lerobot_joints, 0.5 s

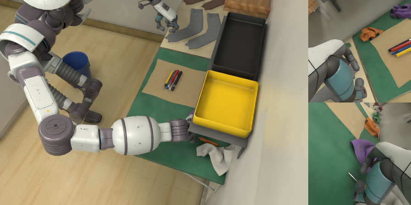R joints 129 45 -103 76 123 -43 -75, 931 -214 818, 37 0 -93, 11 99 4, 10, tips 24 37 133, 26 80 136, 9 54 93. L joints 134 76 -86 134 68 -77 60, 621 290 956, 1 0 -100, -100 1 -1, 11, tips 24 -36 133, 26 -80 135, 9 -54 93. Torso joints 285. Base. Camera 931 -805 1918, -19 53 -83, 95 32 -1
{"right_j1.pos": 128.7, "right_j2.pos": 44.6, "right_j3.pos": -102.8, "right_j4.pos": 76.0, "right_j5.pos": 123.5, "right_j6.pos": -42.9, "right_j7.pos": -74.8, "right_grip.pos": 8, "right_thumb_x.pos": 23.6, "right_thumb_y.pos": 36.8, "right_thumb_z.pos": 133.3, "right_index_x.pos": 26.0, "right_index_y.pos": 79.7, "right_index_z.pos": 135.8, "right_middle_x.pos": 8.9, "right_middle_y.pos": 54.1, "right_middle_z.pos": 92.8, "left_j1.pos": 134.3, "left_j2.pos": 76.2, "left_j3.pos": -86.0, "left_j4.pos": 133.9, "left_j5.pos": 68.2, "left_j6.pos": -77.2, "left_j7.pos": 59.6, "left_grip.pos": 9, "left_thumb_x.pos": 24.3, "left_thumb_y.pos": -36.4, "left_thumb_z.pos": 133.3, "left_index_x.pos": 26.2, "left_index_y.pos": -80.1, "left_index_z.pos": 135.0, "left_middle_x.pos": 8.6, "left_middle_y.pos": -54.5, "left_middle_z.pos": 92.5, "t1.pos": 284.7, "forward.pos": 0.0, "left.pos": 0.0, "turn_left.pos": 0.0}

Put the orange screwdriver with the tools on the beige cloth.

{"right_j1.pos": 128.0, "right_j2.pos": 43.5, "right_j3.pos": -102.0, "right_j4.pos": 73.6, "right_j5.pos": 123.7, "right_j6.pos": -43.6, "right_j7.pos": -75.9, "right_grip.pos": 10, "right_thumb_x.pos": 24.6, "right_thumb_y.pos": 35.3, "right_thumb_z.pos": 133.3, "right_index_x.pos": 26.0, "right_index_y.pos": 80.3, "right_index_z.pos": 135.3, "right_middle_x.pos": 8.9, "right_middle_y.pos": 54.1, "right_middle_z.pos": 92.9, "left_j1.pos": 134.3, "left_j2.pos": 76.2, "left_j3.pos": -86.0, "left_j4.pos": 133.9, "left_j5.pos": 68.2, "left_j6.pos": -77.2, "left_j7.pos": 59.5, "left_grip.pos": 9, "left_thumb_x.pos": 24.4, "left_thumb_y.pos": -36.5, "left_thumb_z.pos": 133.3, "left_index_x.pos": 26.2, "left_index_y.pos": -80.1, "left_index_z.pos": 134.9, "left_middle_x.pos": 8.6, "left_middle_y.pos": -54.2, "left_middle_z.pos": 92.5, "t1.pos": 284.7, "forward.pos": 0.2, "left.pos": 0.1, "turn_left.pos": 0.0}
